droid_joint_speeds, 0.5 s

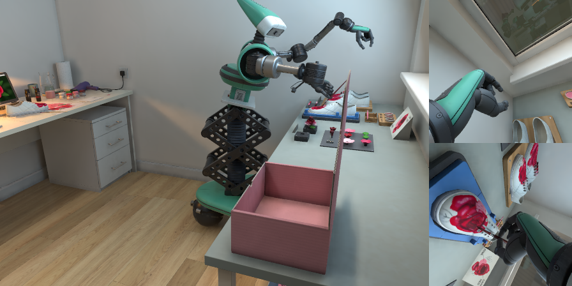R joints 98 31 -99 129 24 -96 17, 489 -60 103, 61 -63 -49, 58 77 -27, 0, tips 17 35 107, 19 53 108, 7 45 66, -10 42 59, -21 40 53. L joints 99 25 -48 82 38 -86 37, 699 126 365, 35 0 -94, -94 1 -35, 13, tips 15 -27 124, 15 -67 125, 6 -43 74, -10 -40 66, -21 -39 60. Torso joints 165. Base. Camera 51 -1978 519, -10 94 -34, 99 10 -2

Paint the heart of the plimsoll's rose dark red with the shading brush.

[-0.04, -0.06, -0.02, 0.08, -0.04, -0.13, 0.07, 1.00, 0.000, 0.000, 0.000, 0.000, 0.000, 0.000, 0.000, 0.000, 0.000, 0.000, 0.000, 0.000, 0.000, 0.000, 0.000, 0.00, 0.00, 0.00, 0.00, 0.00, 0.00, 0.00, 0.86, 0.000, 0.000, 0.000, 0.000, 0.000, 0.000, 0.000, 0.000, 0.000, 0.000, 0.000, 0.000, 0.000, 0.000, 0.000, 0.000, 0.000, 0.000, 0.000]
